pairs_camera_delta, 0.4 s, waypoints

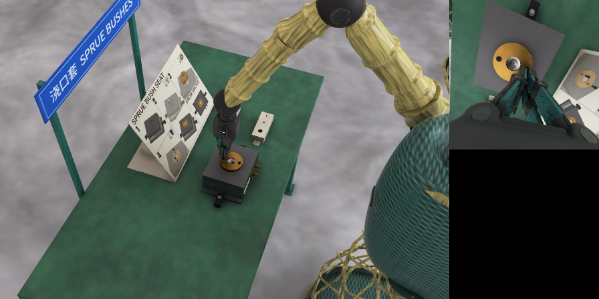R 2 -4 1724, -3 62 78, -96 -23 15, 4. Camera 1477, 2 -62 -78

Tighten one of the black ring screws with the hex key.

position x=+1 y=-5 z=-5 rotation rx=+0.2 ry=+1.2 rz=+1.4 grip=-4
